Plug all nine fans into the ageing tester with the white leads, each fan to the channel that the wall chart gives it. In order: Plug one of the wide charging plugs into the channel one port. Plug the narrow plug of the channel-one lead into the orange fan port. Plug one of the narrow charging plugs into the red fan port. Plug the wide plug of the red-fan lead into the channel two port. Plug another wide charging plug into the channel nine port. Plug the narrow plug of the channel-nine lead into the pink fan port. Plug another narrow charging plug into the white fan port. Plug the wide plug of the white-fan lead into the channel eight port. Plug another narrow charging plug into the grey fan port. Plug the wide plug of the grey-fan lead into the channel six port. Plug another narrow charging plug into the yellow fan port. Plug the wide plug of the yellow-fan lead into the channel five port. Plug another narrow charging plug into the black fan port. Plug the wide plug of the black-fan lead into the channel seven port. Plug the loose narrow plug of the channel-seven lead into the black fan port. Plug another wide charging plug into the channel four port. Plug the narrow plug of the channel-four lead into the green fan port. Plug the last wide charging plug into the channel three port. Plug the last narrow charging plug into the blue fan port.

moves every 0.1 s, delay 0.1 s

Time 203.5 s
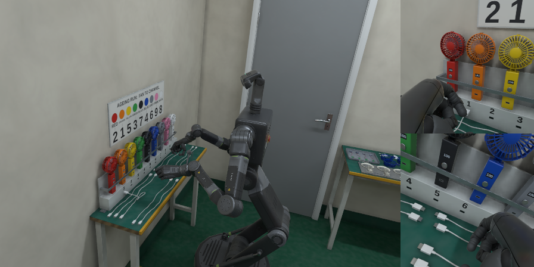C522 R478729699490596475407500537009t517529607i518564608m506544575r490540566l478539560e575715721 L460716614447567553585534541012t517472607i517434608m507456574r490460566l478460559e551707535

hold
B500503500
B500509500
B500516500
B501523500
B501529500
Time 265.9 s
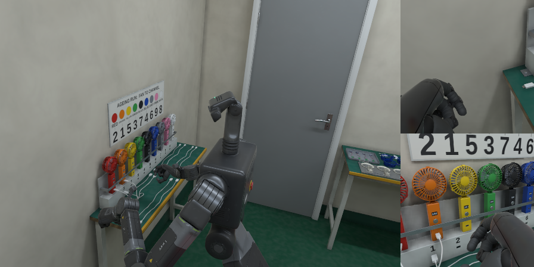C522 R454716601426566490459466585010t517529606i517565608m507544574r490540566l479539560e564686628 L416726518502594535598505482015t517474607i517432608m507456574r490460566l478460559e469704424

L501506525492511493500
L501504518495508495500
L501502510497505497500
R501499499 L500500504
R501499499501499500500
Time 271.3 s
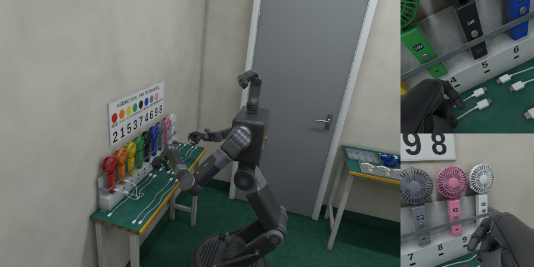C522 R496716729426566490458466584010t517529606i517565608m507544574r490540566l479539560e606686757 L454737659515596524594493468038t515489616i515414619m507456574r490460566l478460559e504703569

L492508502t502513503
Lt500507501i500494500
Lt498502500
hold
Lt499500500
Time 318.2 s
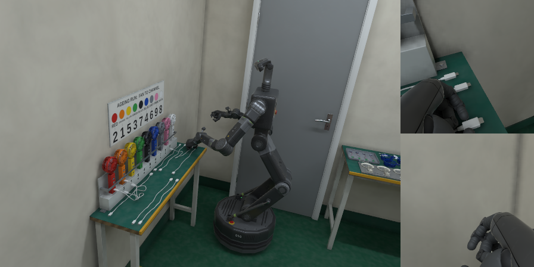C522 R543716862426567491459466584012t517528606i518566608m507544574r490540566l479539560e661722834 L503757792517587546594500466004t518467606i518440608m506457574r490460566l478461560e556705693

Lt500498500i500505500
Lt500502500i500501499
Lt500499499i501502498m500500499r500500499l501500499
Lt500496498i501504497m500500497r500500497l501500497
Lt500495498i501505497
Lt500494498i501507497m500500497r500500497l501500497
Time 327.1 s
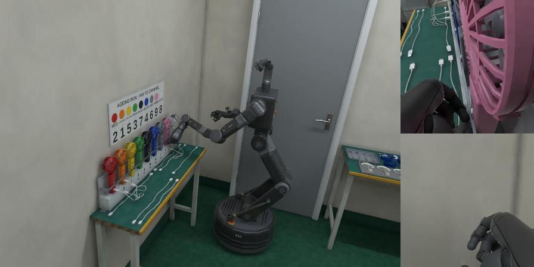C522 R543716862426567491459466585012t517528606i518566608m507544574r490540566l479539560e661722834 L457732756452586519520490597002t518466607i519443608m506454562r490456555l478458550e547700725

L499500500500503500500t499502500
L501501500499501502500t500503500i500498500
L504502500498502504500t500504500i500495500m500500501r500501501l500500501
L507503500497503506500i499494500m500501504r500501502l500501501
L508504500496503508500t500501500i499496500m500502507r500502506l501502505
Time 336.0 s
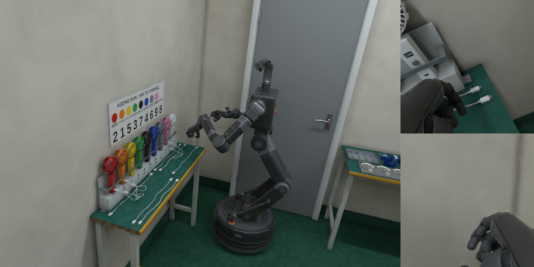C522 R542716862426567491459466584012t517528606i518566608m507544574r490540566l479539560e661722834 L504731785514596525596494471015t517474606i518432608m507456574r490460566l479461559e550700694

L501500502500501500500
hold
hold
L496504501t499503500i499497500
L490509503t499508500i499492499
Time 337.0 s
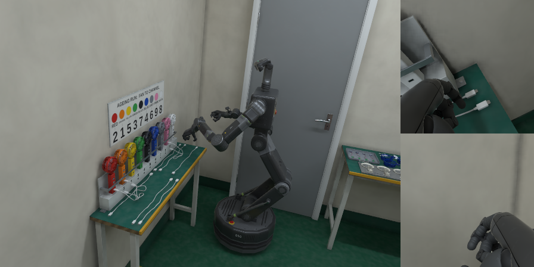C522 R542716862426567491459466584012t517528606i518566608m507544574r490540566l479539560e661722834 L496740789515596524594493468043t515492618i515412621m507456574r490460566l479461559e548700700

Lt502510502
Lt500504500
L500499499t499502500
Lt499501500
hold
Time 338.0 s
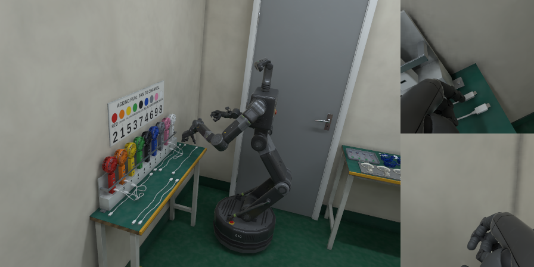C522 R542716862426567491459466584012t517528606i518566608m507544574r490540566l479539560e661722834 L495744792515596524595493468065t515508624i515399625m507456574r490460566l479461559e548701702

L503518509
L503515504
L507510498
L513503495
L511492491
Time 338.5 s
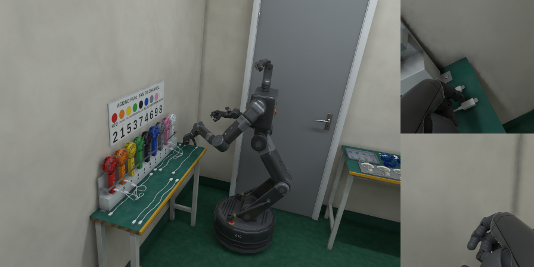C522 R542716862426567491459466585012t517528606i518566608m507544574r490540566l479539560e661722834 L498751794515596524595493468065t515508624i515398625m507456574r490460566l479461559e551704705

L504484489e497494486
L499482491
L497486494
L498491497
hold
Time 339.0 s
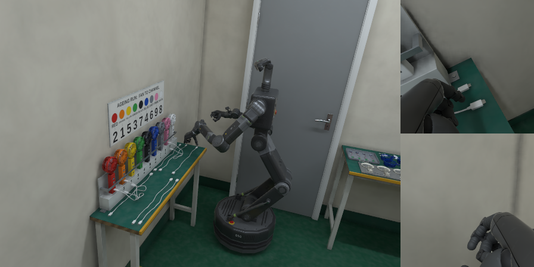C522 R542716862426567491459466584012t517528606i518566608m507544574r490540566l479539560e661721834 L499745790515596524595493468065t515508624i515399625m507456574r490460566l479461559e550702700

hold
hold
L495501500t500495500i500507500
L490502500501500502500t500489500i500513498
L482503501501500504500t500489498i500512495
L477504500501500504500t500491493i500512487
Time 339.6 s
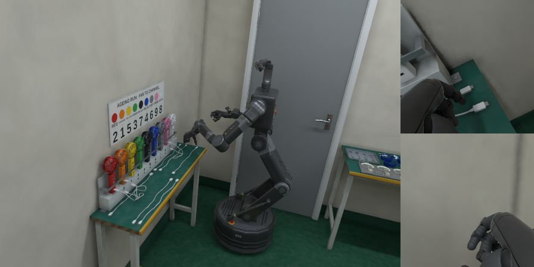C522 R542716862426567491459466584012t517528606i518566608m507544574r490540566l479539560e661721834 L497745790514596524595494468055t515502625i515407625m507456574r490460566l479461559e550702700

L479503501501500504500t500490487i501512484
L486502500501500503500t501490484i502510488
L493501500t501490488i502510495
Lt501488494i501510499
Lt501490498
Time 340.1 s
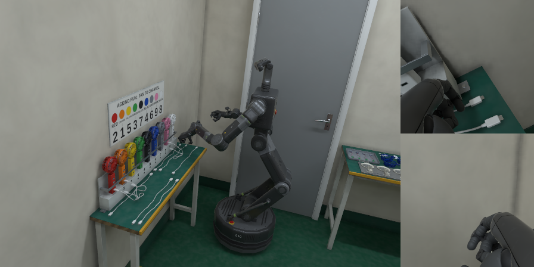C522 R542716862426567491459466584012t517528606i518566608m507544574r490540566l479539560e661721834 L488747790509596526595500468028t516484608i517426607m507456574r490460566l479461559e549701702

Lt501489499i500505500
Lt500498500i500501500
Lt499498498i501507497m500500498r500500498l500500498
Lt499504500i500502500m499500500r499500500l501500500
Lt501498500r500500501l500500501
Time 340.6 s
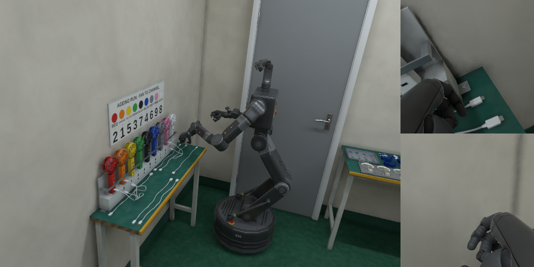C522 R542716862426567491459466584012t517528606i518566608m507544574r490540566l479539560e661721834 L488747790509596526595500468013t517473606i518435607m507456574r490460566l479461559e549701702

Lt501498500i500501500m500500501r500500501l500500501
L500501501501501500500t501500501i500499501
L500503503503501499500t500499500i500501500
L501506506506501498500t500493498i501506498m500500498r500500498l501500498
L501510511511502496500t500499500i500501500m499500500r500499500l501500500
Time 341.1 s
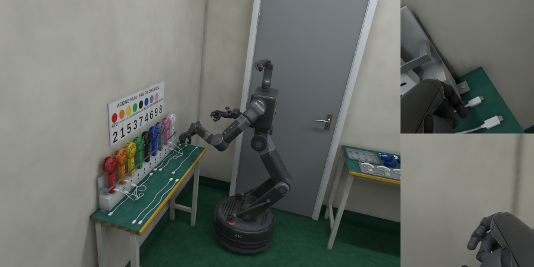C522 R542716862426567491459466584012t517528606i518566608m507544574r490540566l479539560e661721834 L488747791510596527594500467011t518473606i518436607m506456574r490460566l478461560e549701702

L501513513513503495500t500500501i500498501m500500501r500500501
L501513511512502496500r500500501l500500501
L501510508509501497500
L501509506
L500508504502501500500
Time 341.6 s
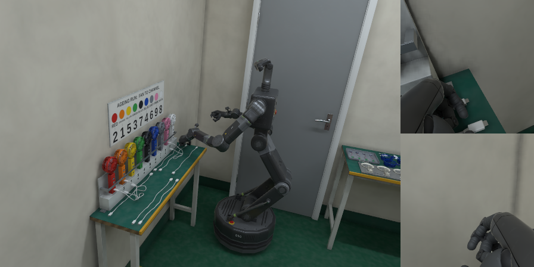C522 R542716862426567491459466584012t517528606i518566608m507544574r490540566l479539560e661721834 L489753797517588543593500464009t517471607i518436608m506456575r490460566l479461560e551704704

L501509502
L501509501
L501508501
L500506501
hold
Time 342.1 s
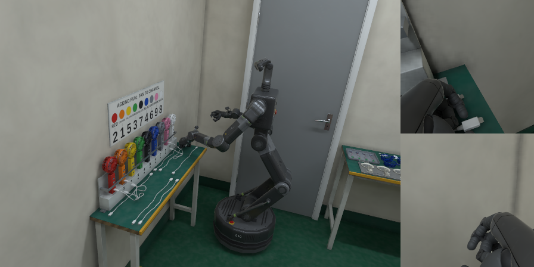C522 R542716862426567491459466584012t517528606i518566608m507544574r490540566l479539560e661721834 L490757798517588545593500463009t518470606i518436608m506456575r490460566l479461560e552704706

Li499499500
hold
hold
Lt499495501i500504501
hold
Li500505500
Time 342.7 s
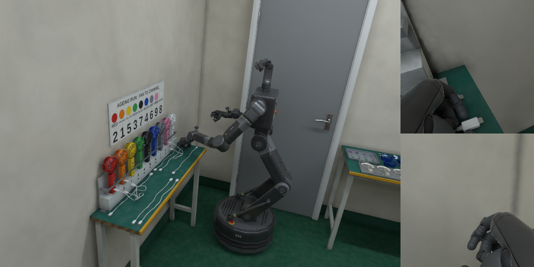C522 R543716862426567491459466584012t517528606i518566608m507544574r490540566l479539560e661721834 L490757798517588545593501463007t518469606i518438608m506456575r490460566l479461560e552704706

L501504500i500505500
Lt499498500i500505500
Lt499502500i500501500
Lt500499498i501502498m500500498r500500499l500500499
Lt500496497i501504497m500500497r500500497l500500497
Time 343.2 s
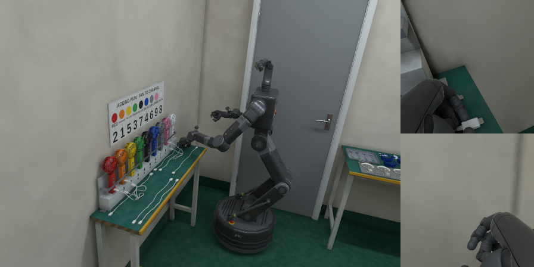C522 R543716862426567491459466584012t517528606i518566608m507544574r490540566l479539560e661721834 L489757799517588545593501463002t518467606i518442608m506456575r490460566l479461560e552705706

Lt500495497i501505497m500500497l501500497
Lt500496498m500500497r500500497
L501501500t500495498i501507498m500500497r500500497l501499498
L501495499m500500497l501500498
L501489499500499499500m500500497r500500497l500500498
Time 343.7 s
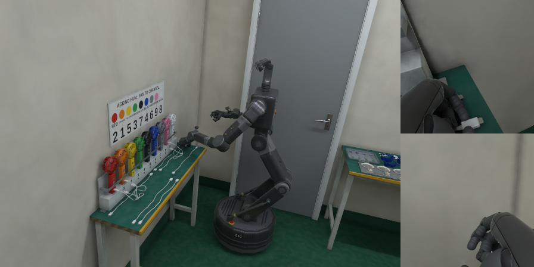C522 R542716862426567491459466584012t517528606i518566608m507544574r490540566l479539560e661721834 L490757799517588545593501463001t518466605i519442607m507456570r490460562l479460556e552705706

L500483499t500496498i501505497m500500497r500500497l500500498
L502477498500497500500t500498499i501503498m500500497l500500498
L504469494500491500500i500503498m500500497r500499498l500499498
L506463490500486500500m500499499l500499499e506503487
L507457487500482500500r499498500
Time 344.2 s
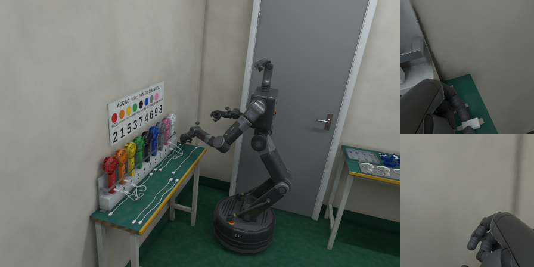C522 R542716862426567491459466584012t517528606i518566608m507544574r490540566l479539560e661721834 L491746797514588546596500471002t518466606i519442608m507456565r490460558l479460552e552705703

L506457486500480501500i501504498r499498500
L503466486500479501500t500497499m500500499r500499499l500499500
L500478488500480500500t500496498i501505497r500499498l500499499
L499488490500480500500t500495498i501506497m500500498
L499493493500480500500
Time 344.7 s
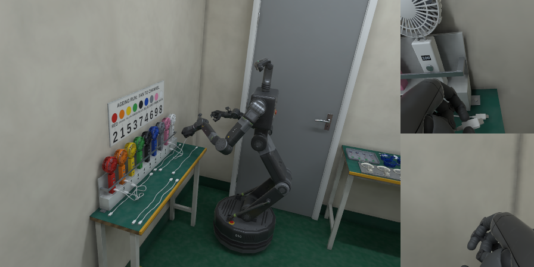C522 R543716862426567491459466584012t517528606i518566608m507544574r490540566l479539560e661722834 L492730790497587548600501505002t518466606i519442608m507456564r490458557l478458552e556708701

L499496494500479500500
L498497494500479500500t500493497i501508496
L497498493500479500500e504505517
L497499493499480500500t500494498i501507497
L497499493499480501500t501493497
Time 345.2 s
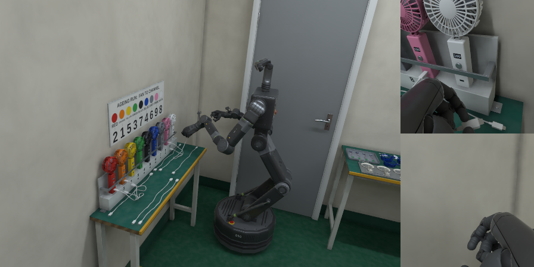C522 R543716862426567491459466584012t517528606i518566608m507544574r490540566l479539560e661722834 L490728786478587543590501544002t518466606i518443608m507455563r490457556l478458551e560712710

L497499493500480501500t501494498
L496500493500480500500t501495498i501506497
L496501493500480500500t501497499i501504498
L496500494500479501500t500497499m500500501r500500501
L496500494499479501500m500500502l501501501e498497522
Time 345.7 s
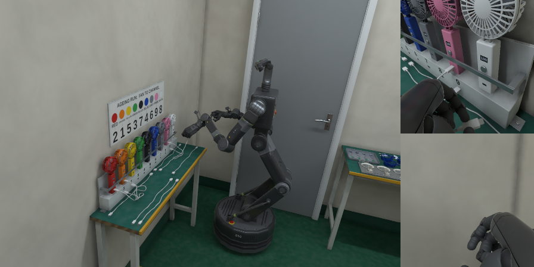C522 R542716862426567491459466585012t517528606i518566608m507544574r490540566l479539560e661722834 L488728782463587533569502572002t518466607i519443608m507455563r490457557l478458551e563713721

L495500494499480500500
L495501494500480500500
L495501494500480500500
L490503494500482500500m500500501r500501501l500500501
L482508493500483500500
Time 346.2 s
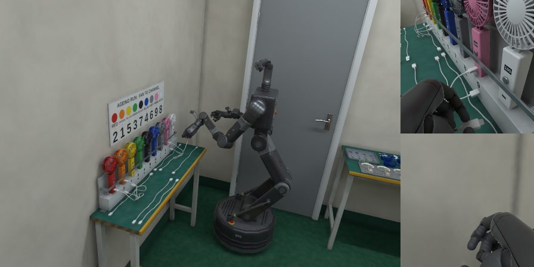C522 R542716862426567491459466585012t517528606i518566608m507544574r490540566l479539560e661722834 L485729779454587520543502590002t518466607i519443608m507455565r490457558l479459552e562711730

L478511493500486500500
L481510495500489501500e487488511
L488506497500493501500t501496498e489490505
L494502499
Lt500497499
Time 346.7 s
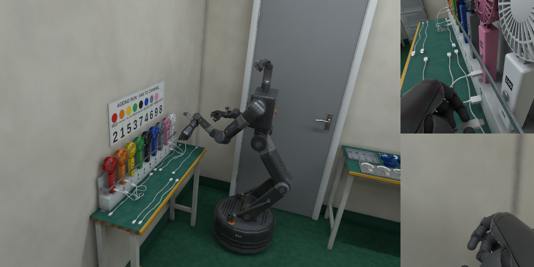C522 R542716862426567491459466585012t517528606i518566608m507544574r490540566l479539560e661722834 L476733777451586510525503597002t518466607i519443608m507455566r490458559l478459553e557706737

hold
hold
L496499500500500499500t501496498i501504497
L492500501t501493497i501507496
L487500502500500498500t501490495i501509494m500500499r500499499l500499499e488489504
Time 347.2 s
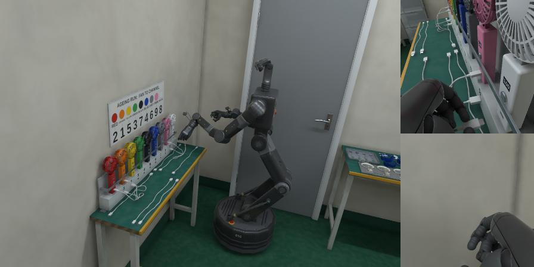C522 R542716862426567491459466585012t517528606i518566608m507544574r490540566l479539560e661722834 L475733777451587510525503597002t519466607i519443608m507455566r490458559l478459553e556705738

L486500502m500500498r500499498e485487502
L487499501500499499500t501489495i502510494l500499499e487488503
L492500501t501490495i502509495m500500498l500500499
L496499501r500499499
hold
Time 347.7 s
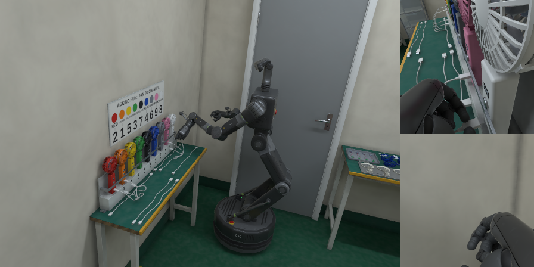C522 R542716862426567491459466585012t517528606i518566608m507544574r490540566l479539560e661722834 L470734778453588509524502597002t519466607i519443608m507455563r490457557l478458552e551700740

hold
hold
L499500500
L498501501e496495499
L497500502e493494499
L497499500e494494498
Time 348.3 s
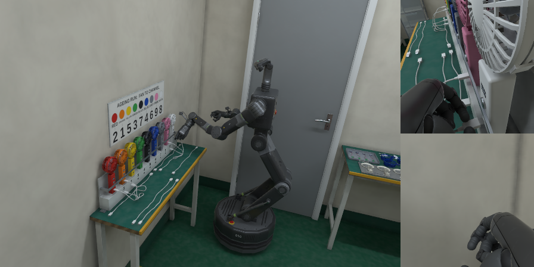C522 R542716862426567491459466584012t517528606i518566608m507544574r490540566l479539560e661722834 L469734779453588510524502597002t519466607i519443608m507455563r490457556l478459551e550699740

L498499500t501489495i502511494e496497499
Lt501487494i502512493
Lt501485492i502514491
Lt501484490i501516489
Lt502482489i502518488
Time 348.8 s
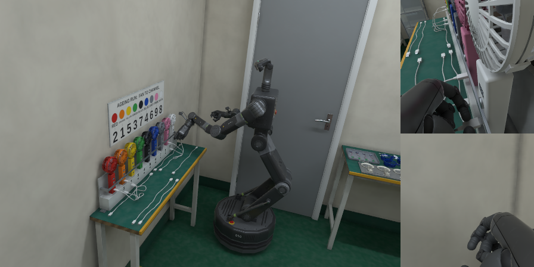C522 R543716862426567491459466584012t517528606i518566608m507544574r490540566l479539560e661722834 L469734779453588509524502597001t519465607i521443608m507455563r490457556l478459551e548698739

Lt503480487i503519486
Lt503481488i504518487
Lt502484491i503515490m500499499r499500499l500499499
L499499499501500499500
L497499499503499499500
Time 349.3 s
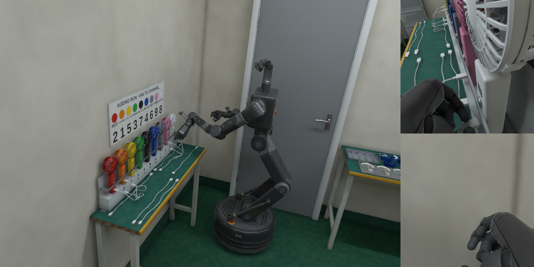C522 R543716862426567491459466585012t517528606i518566608m507544574r490540566l479539560e661722834 L469734779453588510524502597002t518466607i518443608m507455562r490457556l478458551e548698740

L496499499505498499500t503482490i504517489
L494499500505497499500t503481488i504518487m500500501
L494498501505498499500t503480487i504519486
L494498501503499500500
hold
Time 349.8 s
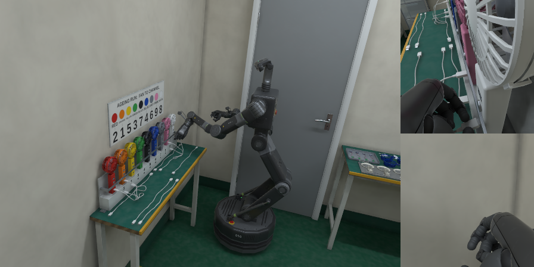C522 R543716862426567491459466584012t517528606i518566608m507544574r490540566l479539560e661722834 L468734779454588514521495598002t517466607i519443608m507454563r489457555l477458550e548697740

hold
hold
L495498501501499501500
L494498501502498501500
L493498502502498502500
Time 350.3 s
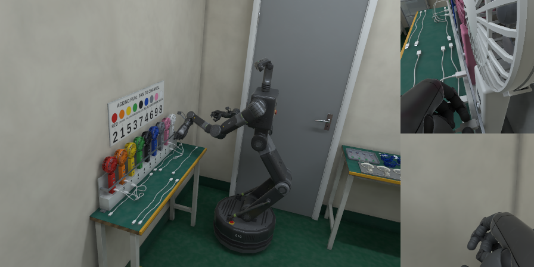C522 R543716862426567491459466584012t517528606i518566608m507544574r490540566l479539560e661722834 L468734779454588514520494598002t516465607i519443608m507454563r489457555l477458550e548697740

L492498502502499502500
L491497502502499502500
L491497502502498502500t507480488
hold
hold
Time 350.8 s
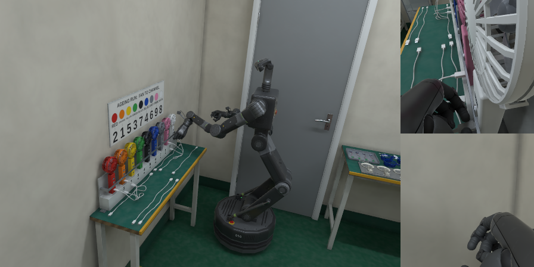C522 R543716862426567491459466584012t517528606i518566608m507544574r490540566l479539560e661722834 L466733780451586515517492598002t515465606i519443609m507454563r489457555l477458550e547696741

hold
hold
L497500500500505500500t503489495i501511494
L499500499500508500500t499500500i500501500
L500500499500506500500t500501500i501499500
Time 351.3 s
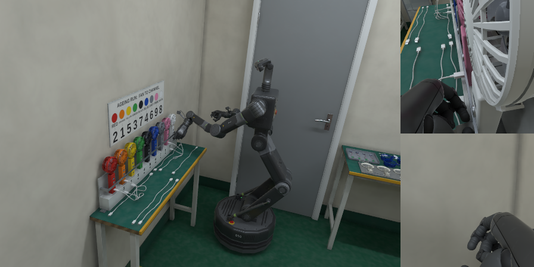C522 R543716862426567491459466585012t517528606i518566608m507544574r490540566l479539560e661722834 L466733780451586516519492598002t516466607i518443608m507454563r489457555l477458550e548696740

Lt499502499i500498500
L501501500500501501500t500503500i500497500
L503502499499502503500t500504500i499494500m500501503r500501502l501501502
L506504499498503506500t501502500m500501506r501504504l500501502
L507505500497504508500r500501505l500502503
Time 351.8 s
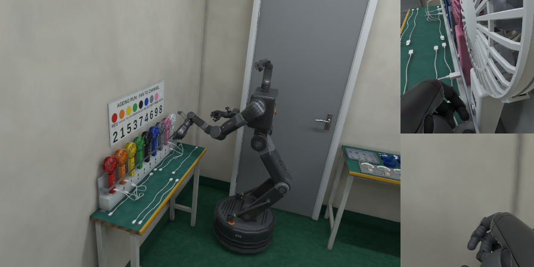C522 R542716862426567491459466585012t517528606i518566608m507544574r490540566l479539560e661722834 L466733780451585519525493597007t516469607i518439608m507455564r489457556l478458551e548699737

L506505500497503507500m500500506r500501503l501502506
L504503500497502505500t501500500i500500499m500501505r500499505l501501503
L503501500m500501505
Ll500500502
L500499499r500500502l500500502
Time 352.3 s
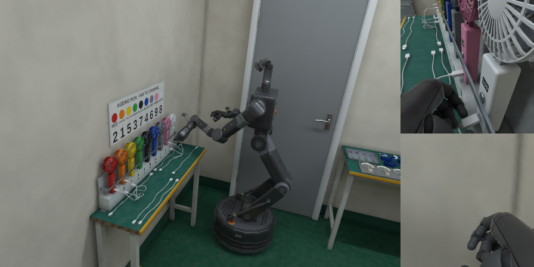C522 R542716862426567491459466585012t517528606i518566608m507544574r490540566l479539560e661722834 L468735780444581517530500596008t517470606i518436608m507457573r490459563l478460556e552703735

hold
Lr500501501l501500501
Lr500501501l501500501
hold
L500499499l500501501
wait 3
L500500499502495506500t500495500i500505500
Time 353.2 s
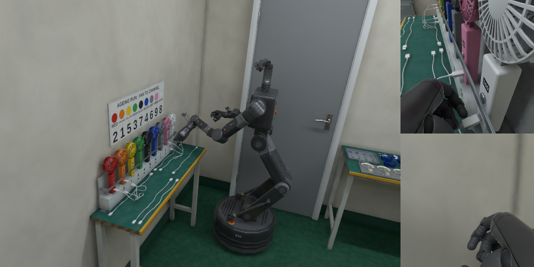C522 R542716862426567491459466585012t517528606i518566608m507544574r490540566l479539560e661722834 L468735780444581517530500596008t518470606i518436607m507457574r490460566l478461559e552703734

L500500500503490510500
L501500501502491508500i500505500
L500499500501496504500t500503500i501505500
L500499499t501499498i501504498
L500499498500501499500t501490494i502510494m500500497r500500498l501499498
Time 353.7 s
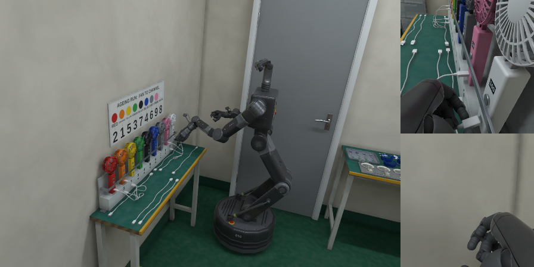C522 R542716862426567491459466585012t517528606i518566608m507544574r490540566l479539560e661722834 L468735780434574514520500598003t517468607i518442608m507457574r490460566l478461559e553703737

L499498498498506495500t502481490i503516490r500500497
L498497497498510491500t502480489i504517489m500500497r500500497l501499497
L497496498501507492500m500500497r500500497
L496497500505500495500i504518488m500500497r500500497l500500498
L494498501507496497500m500500497r500500497l500500498
